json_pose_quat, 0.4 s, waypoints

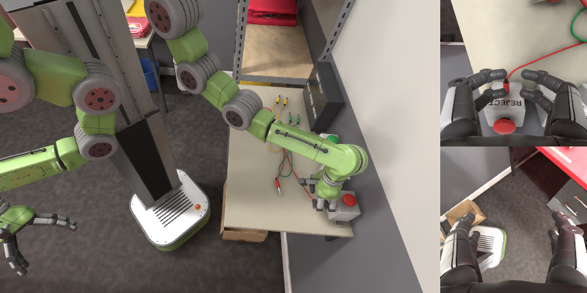R 193 -391 89, 59 14 -79, 15 -99 -7, 126, tips 18 -74 147, 18 74 147, -18 74 147, -18 -74 147. L 616 349 62, 7 8 -99, -71 71 0, 20, tips 18 19 132, 18 -18 130, -18 -19 131, -18 19 130. Base. Camera 602 -109 776, -42 39 -82, 65 76 2
{"right": {"position": [0.193, -0.391, 0.089], "rotation": [0.055, -0.945, -0.059, -0.316], "gripper": 0.126, "thumb": [0.018, -0.074, 0.147], "index": [0.018, 0.074, 0.147], "middle": [-0.018, 0.074, 0.147], "ring": [-0.018, -0.074, 0.147]}, "left": {"position": [0.616, 0.349, 0.062], "rotation": [0.050, -0.382, 0.923, 0.023], "gripper": 0.020, "thumb": [0.018, 0.019, 0.132], "index": [0.018, -0.018, 0.130], "middle": [-0.018, -0.019, 0.131], "ring": [-0.018, 0.019, 0.130]}, "base": [0.000, 0.000, 0.000]}

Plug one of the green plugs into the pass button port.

{"right": {"rotation": [0.055, -0.945, -0.059, -0.317]}, "left": {"position": [0.508, 0.450, 0.112], "rotation": [0.048, -0.382, 0.923, 0.023], "gripper": 0.023, "index": [0.018, -0.019, 0.131], "ring": [-0.018, 0.020, 0.131]}}
